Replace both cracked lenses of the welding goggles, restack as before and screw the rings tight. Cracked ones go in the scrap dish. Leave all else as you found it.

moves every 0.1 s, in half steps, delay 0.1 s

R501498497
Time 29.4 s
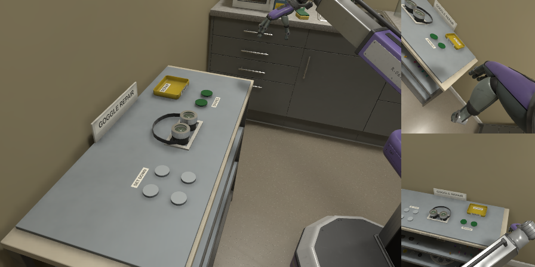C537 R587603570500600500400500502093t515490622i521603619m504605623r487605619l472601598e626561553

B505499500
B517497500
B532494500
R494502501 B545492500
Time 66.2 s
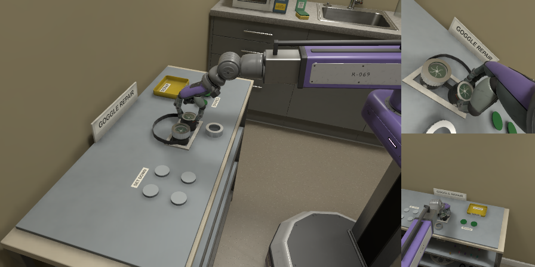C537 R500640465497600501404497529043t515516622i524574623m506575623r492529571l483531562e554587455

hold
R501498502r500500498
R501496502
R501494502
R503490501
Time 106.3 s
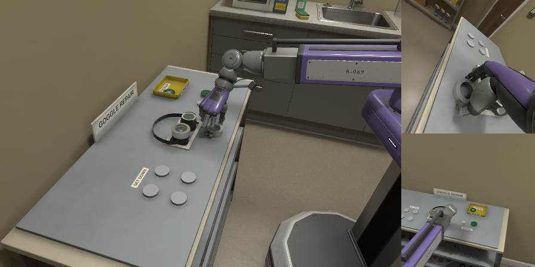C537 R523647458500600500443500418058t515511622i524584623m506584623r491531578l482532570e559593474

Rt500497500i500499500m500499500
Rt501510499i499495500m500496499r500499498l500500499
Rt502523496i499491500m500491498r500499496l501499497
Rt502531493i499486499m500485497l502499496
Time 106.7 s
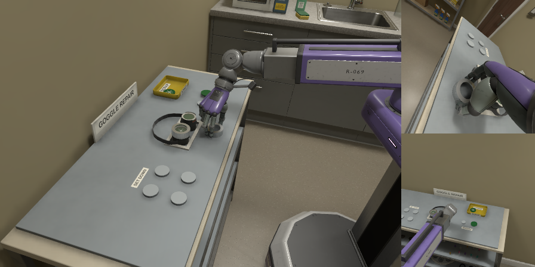C537 R523647458500600500443500418056t515511622i524582623m506582623r491531578l482532570e559593474

Rr500499496l502499496
Rt502529493i498483498m499482496r500499496l502500496
Rr500499496l501499496
Rr500499496l501499496
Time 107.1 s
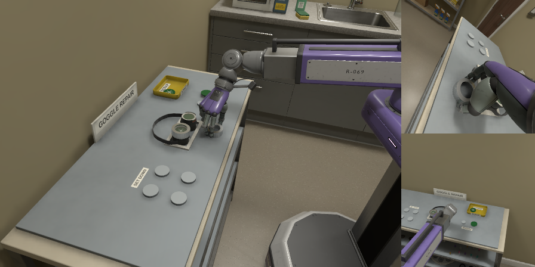C537 R523647458500600500443500418052t515514622i524581623m506581623r492530574l483531565e559593474

Rt502530492r500499496l501499496
R503494501
R503488501m500484496r500499496l500500498
R499472503500496500500
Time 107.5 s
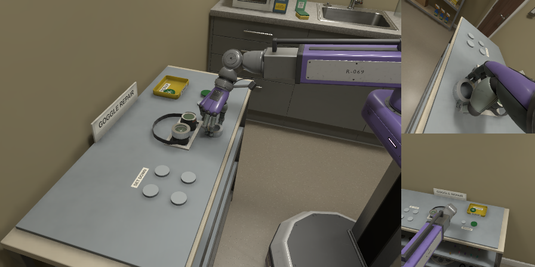C537 R523647458500600500443500418052t515513622i523580623m505581623r492529570l484530560e559592474

R495454503500492500500r500499496l500501499
R485440506500478500500
R473436509500462500500
R456446514500440500500t501530492r500500497l500501499
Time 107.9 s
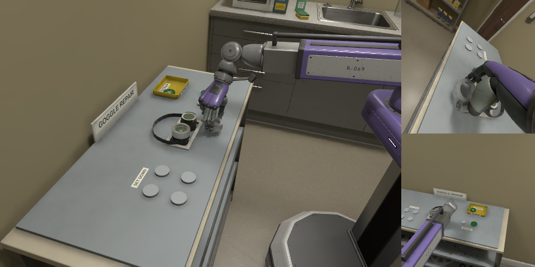C537 R522639458500600500447500415052t515513622i523580623m506581623r492528567l483530558e557586475

R444466518499424498500
R438484519499416498500
R436494520499412498500
R442496519500422500500
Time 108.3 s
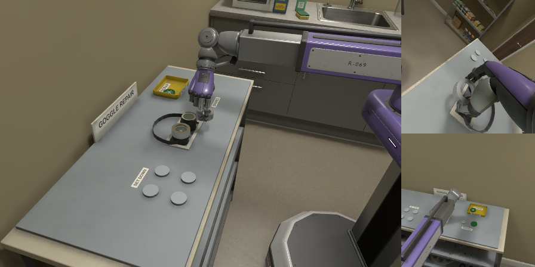C537 R512632461500600500489500401052t515513622i523580623m506581623r492528565l483531556e535581481

R452498516500436500500
R467498510500454500500
R479498507500468500500
R489498506500480500500
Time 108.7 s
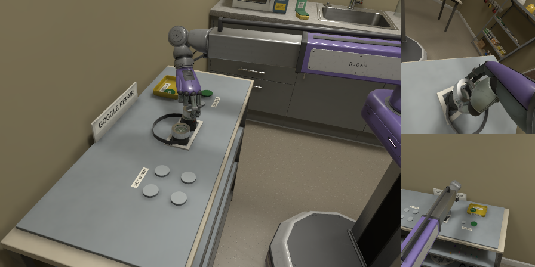C537 R503632464500600500533500406052t514513622i523580623m506581623r492528565l483531556e514581482

R495498503500488500500
R498498501
hold
R501498502
